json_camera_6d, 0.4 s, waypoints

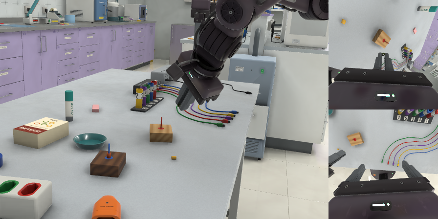R 92 -176 1008, -5 96 27, 11 -26 96, 110. L 43 -16 858, -30 57 76, -48 -78 39, 7. Camera 313, 5 -96 -26
{"right": {"position": [0.092, -0.176, 1.008], "rotation": [-0.992, -0.080, 0.095, 0.113, -0.260, 0.959], "gripper": 0.110}, "left": {"position": [0.043, -0.016, 0.858], "rotation": [-0.825, 0.246, -0.509, -0.478, -0.785, 0.395], "gripper": 0.007}}

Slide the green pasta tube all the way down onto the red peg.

{"right": {"position": [0.092, -0.176, 1.007], "rotation": [-0.992, -0.079, 0.094, 0.112, -0.258, 0.960], "gripper": 0.110}, "left": {"position": [0.028, -0.025, 0.878], "rotation": [-0.861, -0.422, -0.285, 0.111, -0.701, 0.705], "gripper": 0.007}}
